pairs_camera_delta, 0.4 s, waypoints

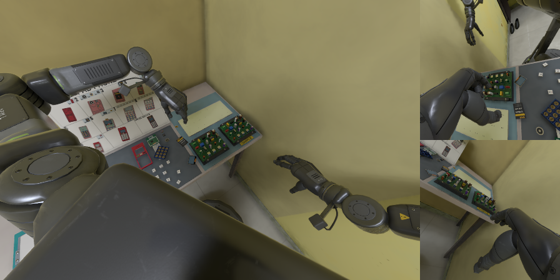R 281 134 526, -11 28 95, -38 -90 22, 96, tips 15 -12 123, 21 106 124, 4 106 125, -13 107 122, -28 104 102. L -131 -88 566, 0 53 85, -90 -37 23, 36, tips 15 -12 124, 15 -82 126, 6 -43 74, -10 -40 66, -21 -39 60. Base. Head 26 57. Camera 1423, 0 -53 -85

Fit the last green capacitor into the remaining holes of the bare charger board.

done
